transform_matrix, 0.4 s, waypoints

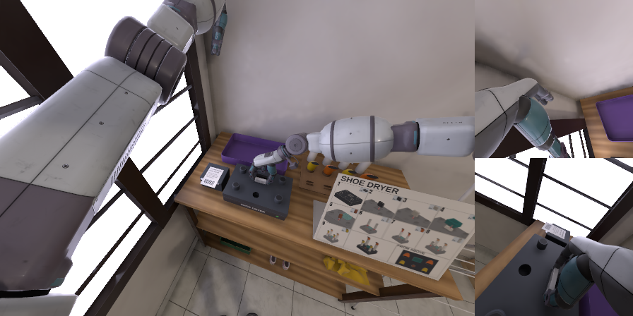R 580 -138 96, -14 5 -99, 41 91 -1, 33, tips 21 21 153, 22 93 155, 9 55 79. L 924 47 549, -26 22 -94, -96 -4 26, 119, tips 21 14 152, 30 -130 154, 6 -130 154. Base. Camera 133 -4 711, 69 -3 -72, -5 -100 0
right matrix: -0.902 0.410 -0.137 0.580 0.407 0.912 0.053 -0.138 0.146 -0.008 -0.989 0.096; gripper: 0.033; thumb: 0.021 0.021 0.153; index: 0.022 0.093 0.155; middle: 0.009 0.055 0.079
left matrix: -0.020 -0.964 -0.264 0.924 -0.973 -0.042 0.225 0.047 -0.228 0.261 -0.938 0.549; gripper: 0.119; thumb: 0.021 0.014 0.152; index: 0.030 -0.130 0.154; middle: 0.006 -0.130 0.154
base: 0.000 0.000 0.000

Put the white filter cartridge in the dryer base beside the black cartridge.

right matrix: -0.902 0.410 -0.137 0.580 0.407 0.912 0.053 -0.139 0.147 -0.008 -0.989 0.109; gripper: 0.046; thumb: 0.021 0.011 0.153; index: 0.022 0.104 0.155; middle: 0.009 0.056 0.086
left thumb: 0.021 0.013 0.152
